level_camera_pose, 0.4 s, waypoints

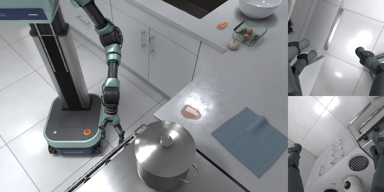R -530 498 407, 0 100 0, 100 0 0, 126, tips 0 -75 146, 12 74 147, -12 74 147. L -164 1054 578, -6 89 -45, -90 15 42, 78, tips 0 45 145, 12 -55 145, -12 -44 147. Camera 1780, 0 78 63, 100 0 0
R368625352500600500600500500126t500500500i500500500m500500500 L459764395494589455410515542078t500500500i500500500m500500500

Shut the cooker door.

R367625352500600500600500500126 L466763388499588453411521541072i500510502
